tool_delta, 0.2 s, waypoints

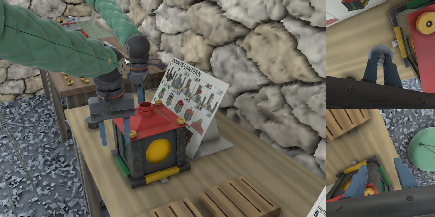R -142 427 709, 0 100 1, -97 0 -23, 50. L -101 483 1090, 0 100 0, -13 0 -99, 12. Camera 660, -2 43 90, 100 4 0

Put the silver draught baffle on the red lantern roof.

R500500500500500500500 L508525451500500500488
